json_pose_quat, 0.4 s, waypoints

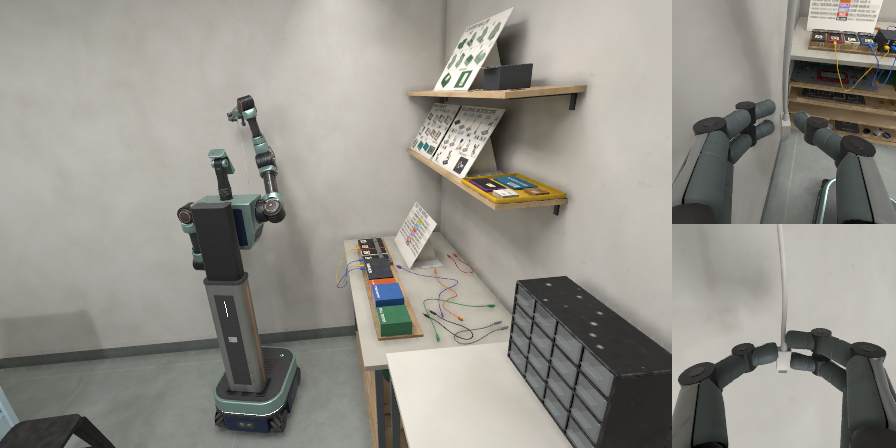R 449 52 1697, 72 61 -34, -65 76 0, 5, tips 0 -13 129, 12 9 131, -12 11 131. L 445 49 1038, 36 -84 -42, -93 -37 -5, 17, tips 0 18 146, 12 -16 146, -12 -17 146. Base. Camera -1553 -856 1800, 92 17 -35, 15 -99 -8
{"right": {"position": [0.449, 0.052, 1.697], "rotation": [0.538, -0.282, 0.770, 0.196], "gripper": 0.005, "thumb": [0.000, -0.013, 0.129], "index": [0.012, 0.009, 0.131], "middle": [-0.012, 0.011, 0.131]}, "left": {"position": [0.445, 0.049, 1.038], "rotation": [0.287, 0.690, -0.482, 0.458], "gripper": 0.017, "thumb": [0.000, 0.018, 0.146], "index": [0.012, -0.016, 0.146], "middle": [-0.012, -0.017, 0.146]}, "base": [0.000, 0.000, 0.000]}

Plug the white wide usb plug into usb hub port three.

{"right": {"position": [0.448, 0.053, 1.698], "gripper": 0.000, "thumb": [0.000, -0.002, 0.122], "index": [0.012, 0.000, 0.125], "middle": [-0.012, 0.000, 0.125]}, "left": {"position": [0.443, 0.052, 1.037], "rotation": [0.295, 0.680, -0.472, 0.478], "thumb": [0.000, 0.017, 0.145], "middle": [-0.012, -0.018, 0.146]}}
